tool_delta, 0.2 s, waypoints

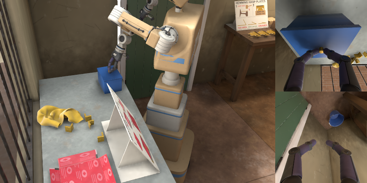R 31 779 1964, -45 88 15, -36 -2 -93, 26, tips 0 -22 146, 0 21 147. L -145 892 1440, -40 90 -17, 38 0 -92, 9, tips 0 13 145, 0 -12 146. Base. Camera 1018, 3 59 81, 100 -5 0

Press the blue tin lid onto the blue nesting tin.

R500500499500500499499t500500500i500500500 L494500487501498499491t500477488i500532481 B501500500
